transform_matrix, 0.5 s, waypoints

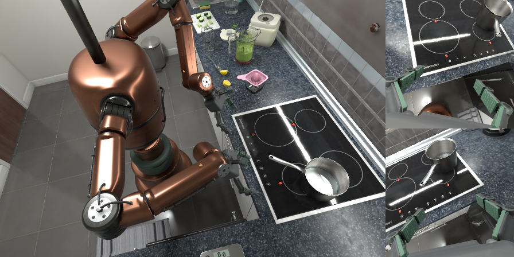R 495 -517 1030, 63 -13 -77, -21 -98 -1, 138. L 508 -232 1030, 46 -27 -85, -50 -87 1, 138. Camera 284 -817 1884, 3 57 -82, 97 -21 -11
right matrix: 0.749 -0.205 0.631 0.495 -0.161 -0.979 -0.127 -0.517 0.643 -0.007 -0.766 1.030; gripper: 0.138
left matrix: 0.737 -0.499 0.456 0.508 -0.421 -0.866 -0.268 -0.232 0.529 0.005 -0.849 1.030; gripper: 0.138

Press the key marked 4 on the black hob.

done
